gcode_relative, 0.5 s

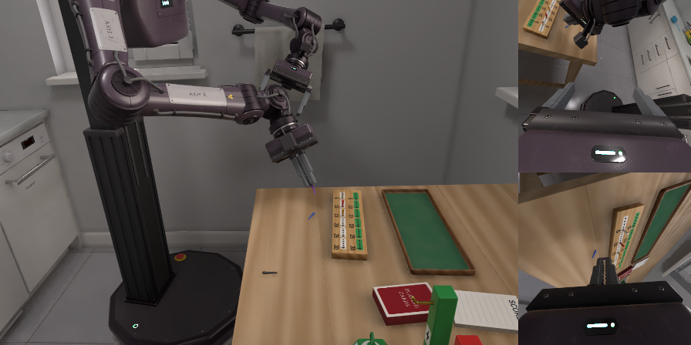R 517 -220 68, 48 -44 -76, 87 16 46, 4. L 402 41 173, -24 -75 -62, -91 -5 40, 110. Camera 619 -1030 489, -23 87 -44, 97 23 -6

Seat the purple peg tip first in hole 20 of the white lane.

T1 G91 G1 X27.6 Y-36.3 Z10.0 A29.2 B-5.0 C-24.9 S0.5
T2 G91 G1 X-0.3 Y-0.4 Z0.1
